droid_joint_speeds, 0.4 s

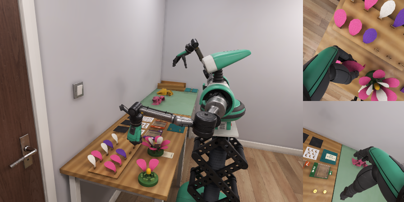R joints 135 79 -70 114 -89 115 -133, 353 -357 481, 1 0 -100, 96 -29 0, 96, tips 15 -12 123, 21 106 124, 4 106 125, -13 107 122, -28 104 102. L joints 51 83 -41 92 97 -91 75, 434 417 158, -21 -71 -67, -32 -60 74, 0, tips 15 -40 124, 23 -53 125, 6 -52 125, -10 -42 56, -22 -41 51. Torso joints 251. Base. Camera 112 1362 695, 25 -92 -30, -96 -28 5

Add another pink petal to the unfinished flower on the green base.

[-0.01, 0.00, -0.01, 0.01, 0.00, -0.01, 0.01, 0.00, 0.000, 0.000, 0.000, 0.000, 0.000, 0.000, 0.000, 0.000, 0.000, 0.000, 0.000, 0.000, 0.000, 0.000, 0.000, -0.09, 1.03, -0.52, 0.75, 0.41, 1.09, 1.16, 1.00, 0.000, 0.000, 0.000, 0.000, 0.000, 0.000, 0.000, 0.000, 0.000, 0.000, 0.000, 0.000, 0.000, 0.000, 0.000, 0.004, 0.000, 0.000, 0.000]
